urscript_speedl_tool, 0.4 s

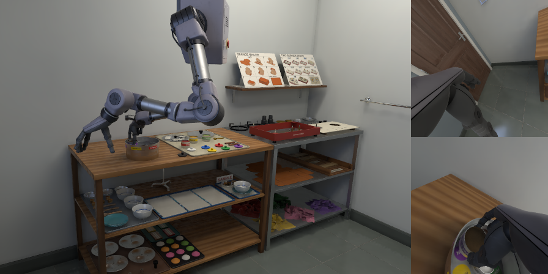R -402 496 1857, -10 99 -4, -42 -1 91, 34, tips 15 13 124, 23 79 126, 5 45 63, -12 43 55, -28 40 51. L -398 362 1217, 0 100 0, 99 0 -14, 96, tips 15 12 123, 26 -105 124, 5 -106 125, -16 -106 122, -40 -102 103. Base. Camera 593, 1 24 97, 100 -3 0

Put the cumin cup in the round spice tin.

speedl(in_tool([-0.004, 0.000, 0.079, 0.00, 0.00, 0.00]), a=5) # right
rq_move(204) # right
set_thumb([0.000, 0.000, 0.000]) # right
set_index([0.000, 0.000, 0.000]) # right
set_middle([0.000, 0.000, 0.000]) # right
set_ring([0.000, 0.000, 0.000]) # right
set_little([0.000, 0.000, 0.000]) # right
speedl(in_tool([0.000, 0.000, 0.000, 0.00, 0.00, 0.00]), a=5) # left
rq_move(0) # left
set_thumb([0.000, 0.000, 0.000]) # left
set_index([0.000, 0.000, 0.000]) # left
set_middle([0.000, 0.000, 0.000]) # left
set_ring([0.000, 0.000, 0.000]) # left
set_little([0.000, 0.000, 0.000]) # left
set_base([0.000, 0.000, 0.000])
